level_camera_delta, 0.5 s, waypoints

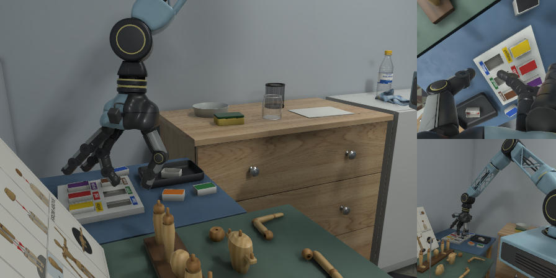R -168 282 694, -6 99 -13, -98 -4 18, 46, tips 0 -36 176, 30 125 157, 0 33 178, -30 118 163. Base. Camera 349, 0 28 96, 100 1 0

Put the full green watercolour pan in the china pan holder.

R603503545510574496499t500499500i500499501m500500500r500503497 B500500500
